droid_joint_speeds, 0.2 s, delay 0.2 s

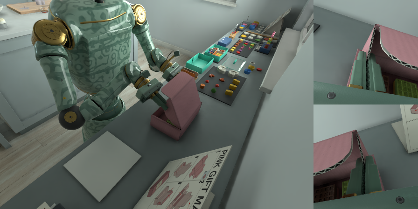R joints 56 24 -67 126 25 -117 110, 547 -81 928, 93 -3 -37, -5 -100 -4, 2. L joints 32 15 -42 130 8 -105 80, 541 122 925, 92 7 -38, 10 -99 5, 2. Torso joints 240. Base. Camera 780 -527 1389, -39 63 -67, 81 59 8

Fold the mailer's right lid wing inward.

[-0.08, 0.07, -0.27, -0.11, -0.60, 0.16, 0.23, 1.00, -0.13, 0.13, -0.20, -0.11, -0.65, 0.30, 0.32, 1.00, 0.000, 0.000, 0.000, 0.00]
